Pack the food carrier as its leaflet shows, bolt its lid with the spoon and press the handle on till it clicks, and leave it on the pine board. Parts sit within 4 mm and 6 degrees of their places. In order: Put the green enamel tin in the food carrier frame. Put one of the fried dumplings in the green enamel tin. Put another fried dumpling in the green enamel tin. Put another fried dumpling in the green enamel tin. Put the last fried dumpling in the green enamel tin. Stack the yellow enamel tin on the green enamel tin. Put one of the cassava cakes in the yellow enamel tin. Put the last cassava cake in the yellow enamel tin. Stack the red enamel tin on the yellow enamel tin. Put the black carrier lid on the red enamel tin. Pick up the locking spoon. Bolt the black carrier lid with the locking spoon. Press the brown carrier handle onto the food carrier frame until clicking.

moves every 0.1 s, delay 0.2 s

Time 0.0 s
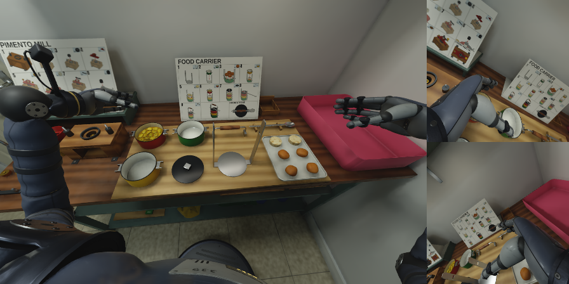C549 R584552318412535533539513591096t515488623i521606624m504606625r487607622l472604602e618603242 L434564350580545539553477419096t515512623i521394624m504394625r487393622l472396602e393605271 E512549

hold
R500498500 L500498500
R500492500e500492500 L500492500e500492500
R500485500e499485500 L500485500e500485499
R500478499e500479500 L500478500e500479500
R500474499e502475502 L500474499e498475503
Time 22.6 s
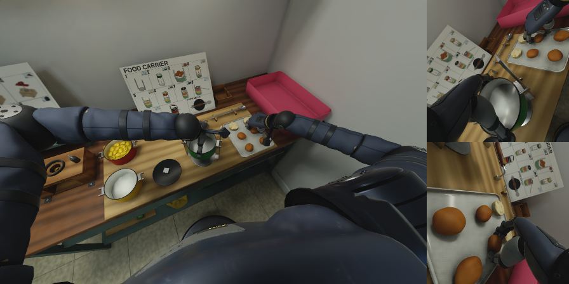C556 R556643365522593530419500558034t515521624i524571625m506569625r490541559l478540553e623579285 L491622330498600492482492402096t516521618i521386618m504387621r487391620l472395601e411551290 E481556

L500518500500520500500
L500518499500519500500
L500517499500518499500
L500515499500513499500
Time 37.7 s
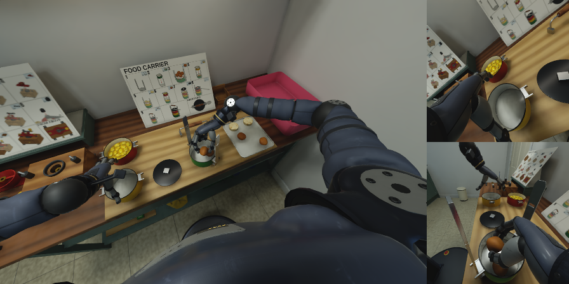C556 R492630326493583445400492500032t516522624i524570625m507568625r490542558l478541553e589575322 L413628292501600499544499410096t515535608i521372609m504371610r488371606l470377586e365553220 E481556

R500523493
R499520494t500504500e497506499
R499514495t500501500i500499500m500499500
R500508497t500499500i500501500m500501500
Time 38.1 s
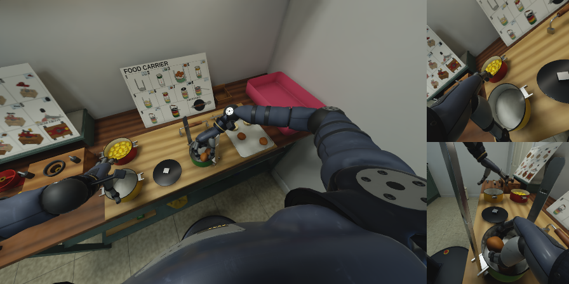C556 R492639323492583445400491500032t516522624i524570625m507568625r490542558l478541553e588579320 L413628291501600499544499410096t515535608i521372609m504371610r488371606l470377586e365553220 E481556

Rt500498500i500503500m500503500
Rt500497500i500504500m500504500
R500500500
Ri500502500m500503500r500500501l500500501
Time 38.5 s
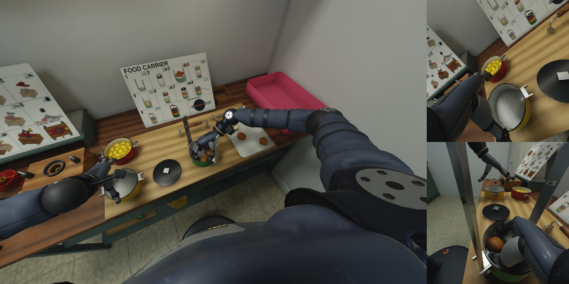C556 R492642322492583445400491500036t516520624i524572625m507570625r490542558l478541553e587580320 L413628292501600499544499410096t515535608i521372609m504371610r488371606l470377586e365553220 E481556

Ri500501500m500503500r500498503
Ri500501500r500498504l500500502
Rr500500502
Rt499500500r500500502l501498503
R500499500r500500502l501498503
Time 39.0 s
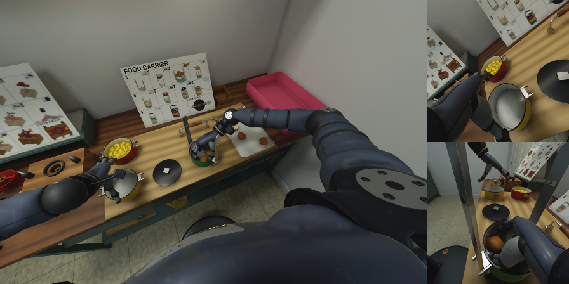C556 R492642322492583445400491500041t516518625i524574625m507574625r490541561l478541554e587580320 L413628292501600499544499410096t515535608i521372609m504371610r488371606l470377586e365553220 E481556

R500496501
R501492502r500500502l500500502
R501483505r500500502
R502474508l500500502
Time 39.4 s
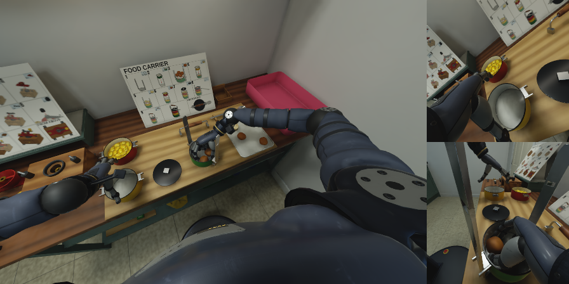C556 R492641322492583445400491500042t515518625i524575625m507575625r490541564l479539558e588580320 L413628292501600499544499410096t515535608i521372609m504371610r488371606l470377586e365553220 E481556

R507468510
R515467511r500500501
R525469512501501499500
R534475512502502499500t500498500i500503500m500503500e526479491
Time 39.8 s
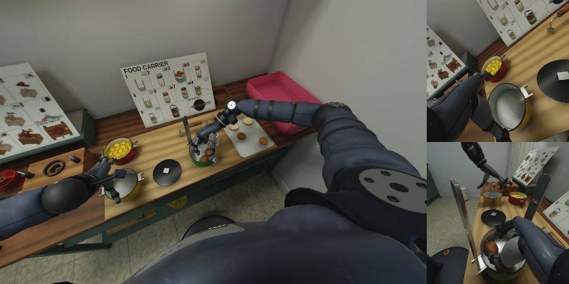C556 R494630326492583445400491500042t515518625i524575625m507575625r490541565l479539560e590576321 L413628292501600499544499410096t515535608i521372609m504371610r488371606l470377586e365553220 E481556

R540486513503504499500
R544496514504506498500t500496500i500504500m500504500
R546505514505508497500i500503500m500503500
R546508514506509496500t500496500i500503500m500503500
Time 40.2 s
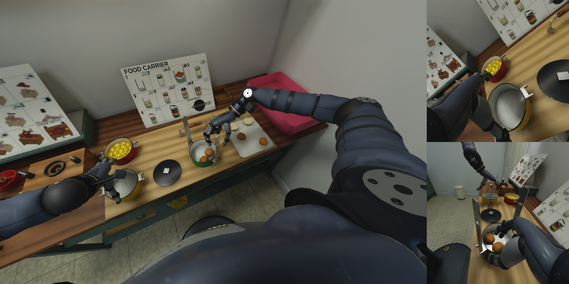C556 R509622331491586449400492504046t515517625i524577625m507577625r490541566l479539560e601568317 L413628292501600499544499410096t515535608i521372609m504371610r488371606l470377586e365553220 E481556

R547509514507509496500t500496500i500504500m500504500
R547510514507509496500
R547510514507509496500t500496500i500505500m500504500
R547510514507509496500i500503500
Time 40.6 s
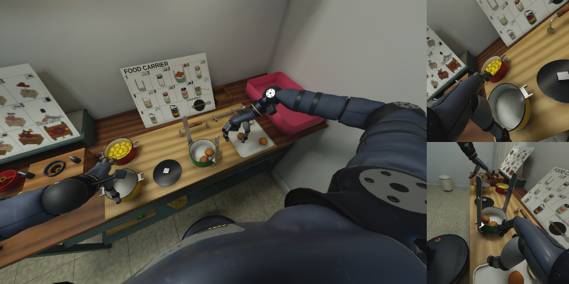C556 R529625338489590459401496517055t515512625i524582625m507582625r490541566l479539560e613564307 L413628292501600499543499410096t515535608i521372609m504371610r488371606l470377586e365553220 E481556

R546510514507509497500
R546510514507509497500
R545510513507509496500
R541509512506509496500
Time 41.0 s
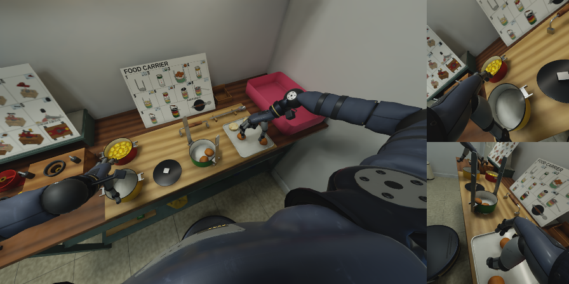C556 R549629344489595470405499530061t514509625i524585625m507585625r490541566l479539560e622559297 L413628292501600499544499410096t515535608i521372609m504371610r488371606l470377586e365553220 E481556

R531506509505506497500
R520504506503504498500
R510502504
hold
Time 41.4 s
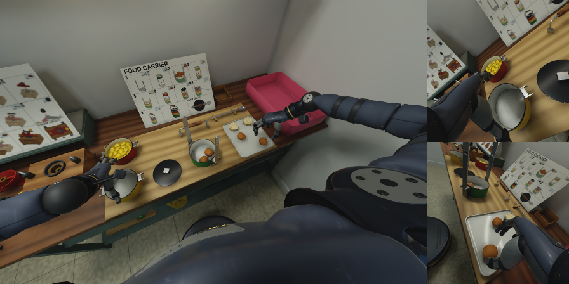C556 R564633349491597479408500540061t514509625i524585625m507585625r490541566l479539560e627555290 L413628292501600499544499410096t515535608i521372609m504371610r488371606l470377586e365553220 E481556

hold
hold
R499505499
R499512498501500500500
R499520497
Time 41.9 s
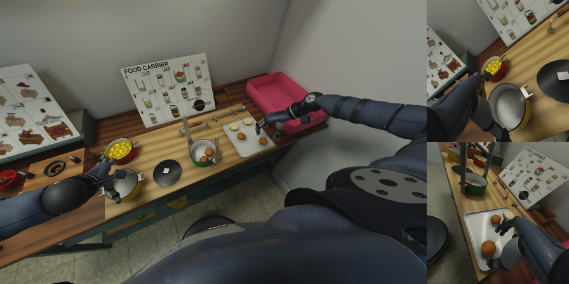C556 R566633350491597479409500541061t514509625i524585625m507585625r490541566l479539560e627554289 L413628292501600499544499410096t515535608i521372609m504371610r488371606l470377586e365553220 E481556

R499523498t501504500i500496500m500496500
R500519498t501512500i500488500m500488500
R500512499i500488500
R500505499t500511500i500488500m500488500
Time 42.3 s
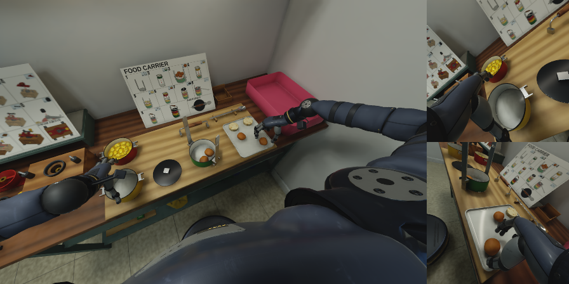C556 R565641349491598480409500541060t515509625i524584625m507584625r490541566l479539560e626557291 L413628292501600499544499410096t515535608i521372609m504371610r488371606l470377586e365553220 E481556

Rt500510500i500489500m500490500
Rt500498500i500495500m500501500
R500500500t500502499i500500499m499499499
Rt501507498i499499499m499498499r500500497l500501498
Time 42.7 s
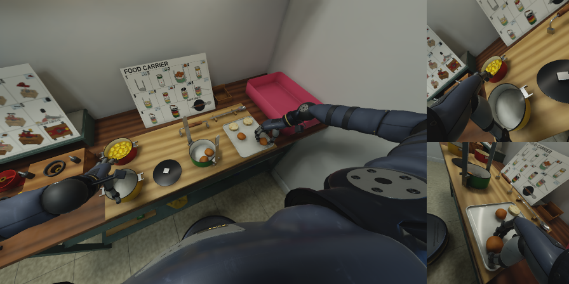C556 R565644348491598480409500541037t515520625i524570626m507572626r490541566l479539560e626558291 L413628292501600499544499410096t515535608i521372609m504371610r488371606l470377586e365553220 E481556

Ri499500499l501500497
Rt500505499i500498500r500500497l501500497
Ri500497500r500500497l501500498
Rl500501498
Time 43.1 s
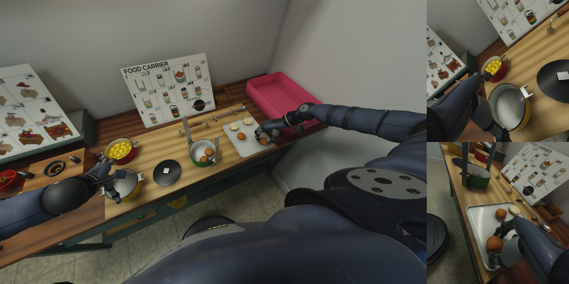C556 R565644348491598480409500541036t516521624i524570625m506572625r490541564l479539558e626558291 L413628291501600499544499410096t515535608i521372609m504371610r488371606l470377586e365553220 E481556

Rr500501498
hold
hold
R500498500
